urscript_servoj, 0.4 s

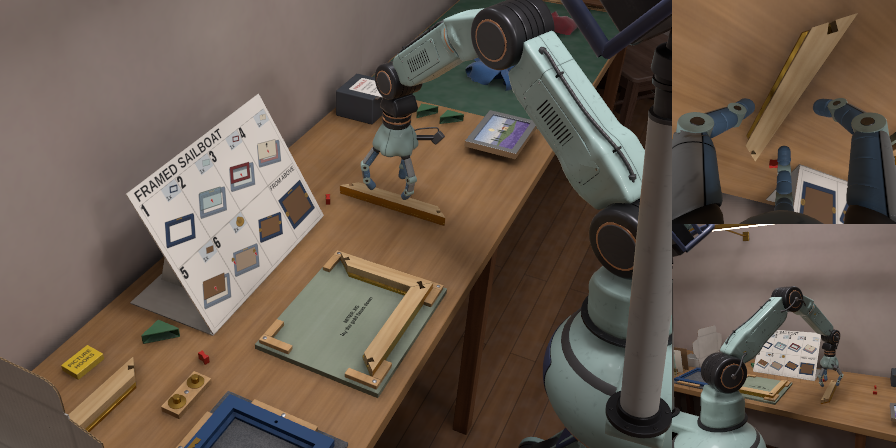R joints 26 41 83 4 49 -118, 508 -252 64, 1 0 -100, 2 100 0, 75, tips 0 -46 147, 39 23 146, -39 23 146. Torso joints 281. Base. Camera -85 1095 1021, 39 -71 -59, -88 -48 0
servoj([0.4499, 0.7083, 1.4536, 0.0785, 0.8576, -2.0519])
rq_move(120)
set_thumb([0.000, -0.046, 0.147])
set_index([0.039, 0.023, 0.146])
set_middle([-0.039, 0.023, 0.146])
set_torso([0.281])
set_base([0.000, 0.000, 0.0000])

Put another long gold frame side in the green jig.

servoj([0.4489, 0.7302, 1.4647, 0.0803, 0.8233, -2.0624])
rq_move(161)
set_thumb([0.000, -0.033, 0.147])
set_index([0.029, 0.017, 0.146])
set_middle([-0.029, 0.017, 0.146])
